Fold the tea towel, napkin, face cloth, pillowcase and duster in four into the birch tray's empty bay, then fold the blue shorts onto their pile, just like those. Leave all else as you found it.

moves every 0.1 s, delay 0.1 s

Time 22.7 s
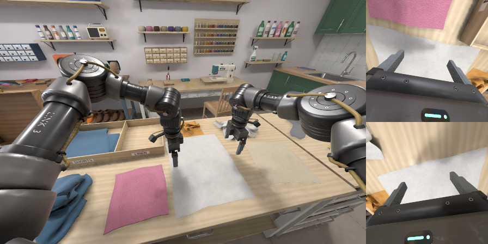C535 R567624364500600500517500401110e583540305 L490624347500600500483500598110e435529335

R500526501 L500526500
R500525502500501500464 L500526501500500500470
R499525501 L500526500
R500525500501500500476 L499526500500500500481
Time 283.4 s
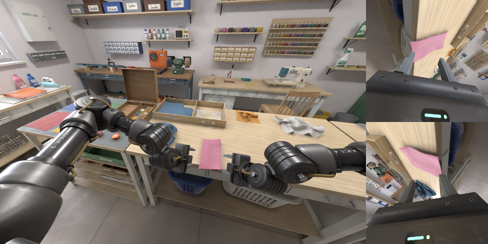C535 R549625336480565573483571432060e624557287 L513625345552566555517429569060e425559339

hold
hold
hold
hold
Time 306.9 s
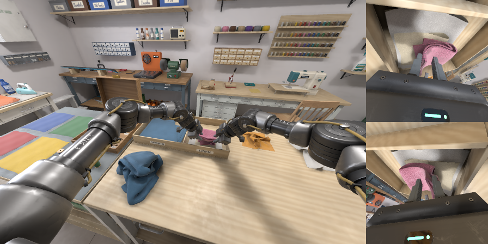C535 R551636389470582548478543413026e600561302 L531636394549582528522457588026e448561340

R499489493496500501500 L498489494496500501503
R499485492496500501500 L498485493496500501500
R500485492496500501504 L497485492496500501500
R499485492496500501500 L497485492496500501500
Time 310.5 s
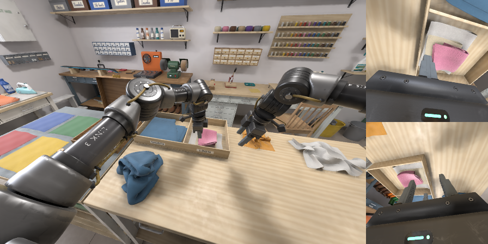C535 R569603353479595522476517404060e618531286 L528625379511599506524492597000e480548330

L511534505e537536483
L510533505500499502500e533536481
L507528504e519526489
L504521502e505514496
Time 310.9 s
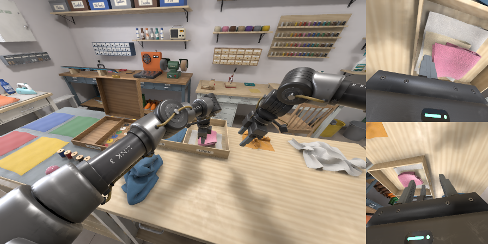C535 R569603352479595522476517404060e618531286 L532637381508600505524493597000e491559324

L500516501e498508502
L499516500e499510500
L500510503501500500500e502508499
L502504505502501500500e503505498
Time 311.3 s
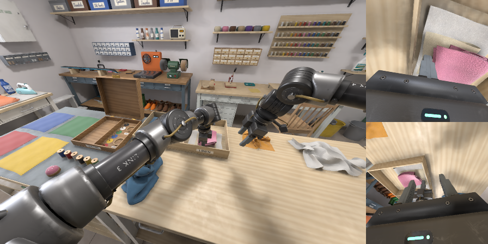C535 R569603352479595522476517404060e618531286 L533645381507600505524493597000e492564323

L502500506
L501499506502500499500
L501499506
L501499506502500499500
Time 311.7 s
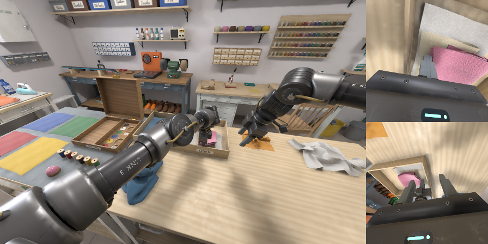C535 R569603353478595522476517404060e618531286 L533646383507599508524491597000e493566323

L501500507502500500500
L502500506503500500500e500499501
L502500505502500499500
L501499504502500499500
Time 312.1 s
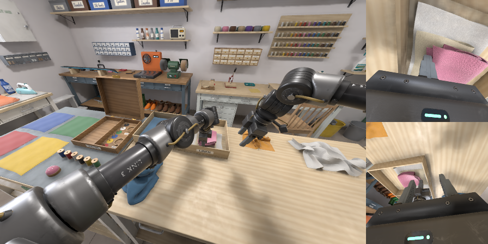C535 R569603352478595522476517404060e618531286 L534646386508599511524488596000e493567322

L501499503
hold
hold
hold
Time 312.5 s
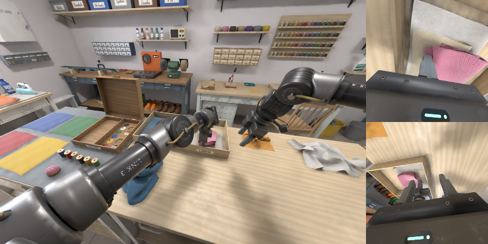C535 R569603352479595522476517404060e618531286 L535646387509599512524487596000e494567322

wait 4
R500500500
hold
hold
L498498498499500500500
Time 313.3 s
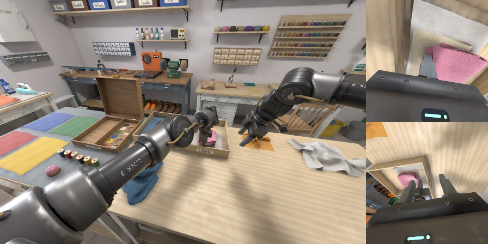C535 R569603353479595522476517404060e618531286 L535646387509599512524487596000e494567322

L497496496
L497494495498500501500
L497495493497500501500
L496498489496500501500
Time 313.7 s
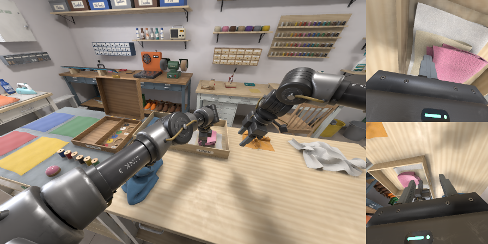C535 R569603353479595522476517404060e618531286 L534644385508599510524489596000e493565323

L494501487496500501500
L495504491
L498505496
L500507499
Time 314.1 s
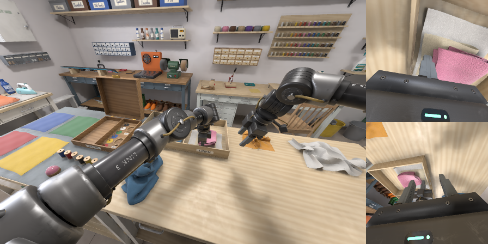C535 R569603353479595522476517404060e618531286 L532645382507600506524493597000e491563324

L500507500
L500504502
L501501504501500500500
L501500505502500499500
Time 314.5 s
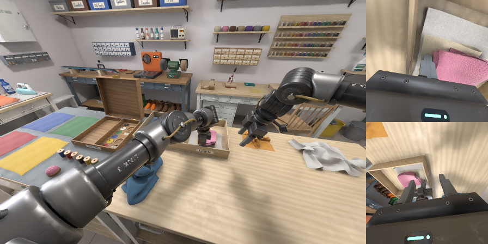C535 R569603353478595522476517404060e618531286 L532647382507600506524493597000e491565324

L501500505502500499500
L501500506502500499500
L502500505502500500500
L502499505502500500500
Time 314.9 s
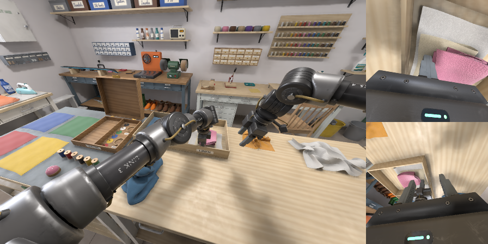C535 R569603353479595522476517404060e618531286 L533647384508599508524490597000e492566324

L501499505502500500500
L501499506502500499500
L501500505502500499500
hold
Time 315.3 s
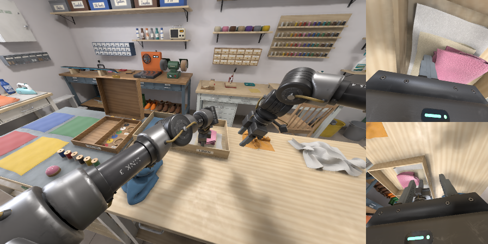C535 R569603353479595522476517404060e618531286 L533647386508599511524487596000e493567323

L500500501
hold
L500500500
hold
L499499499
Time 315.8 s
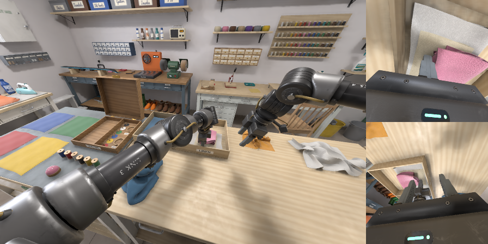C535 R569603353479595522476517404060e618531286 L533647387508599512524487596000e493567323

L499496497499500500500
L499493495498500501500
L499492494498500501500
L497486495498500499510
